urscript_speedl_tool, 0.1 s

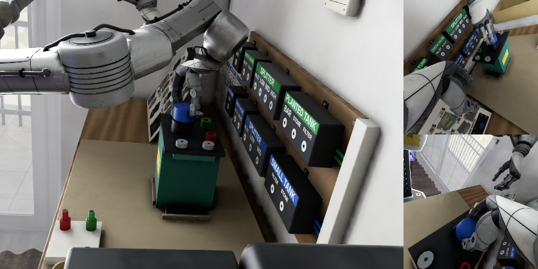R 7 353 952, 0 100 -2, -53 2 85, 51, tips 13 15 134, 26 82 135, 7 83 135, -11 44 71. L -105 308 1208, -8 100 3, -89 -9 46, 44, tips 14 -21 134, 26 -81 136, 6 -80 135, -11 -44 71. Base. Camera 623, 6 40 91, 99 -14 0

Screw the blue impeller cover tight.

speedl(in_tool([0.004, -0.002, 0.000, 0.02, -0.04, 2.08]), a=5) # right
rq_move(169) # right
set_thumb([0.000, 0.000, 0.000]) # right
set_index([0.000, -0.014, 0.001]) # right
set_middle([0.000, 0.000, 0.000]) # right
set_ring([0.000, 0.000, 0.000]) # right
speedl(in_tool([0.000, 0.000, 0.000, 0.00, 0.00, 0.00]), a=5) # left
rq_move(147) # left
set_thumb([0.000, 0.000, 0.000]) # left
set_index([0.000, 0.000, 0.000]) # left
set_middle([0.000, 0.000, 0.000]) # left
set_ring([0.000, 0.000, 0.000]) # left
set_base([0.000, 0.000, 0.00])
